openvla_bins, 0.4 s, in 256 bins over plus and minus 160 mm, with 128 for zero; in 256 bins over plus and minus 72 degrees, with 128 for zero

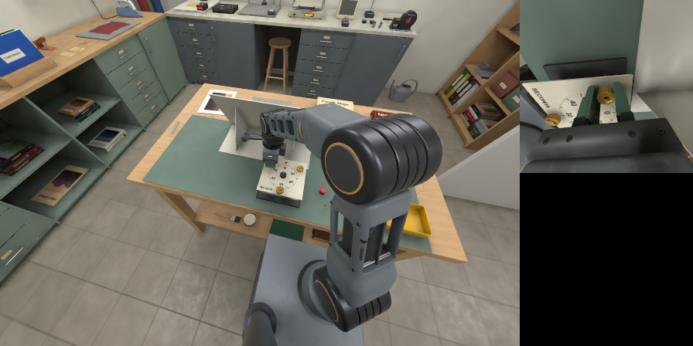R 43 -45 670, 0 56 83, 16 -82 55, 25. Camera 630, 0 -56 -83

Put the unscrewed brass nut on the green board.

128 128 128 128 89 71 57
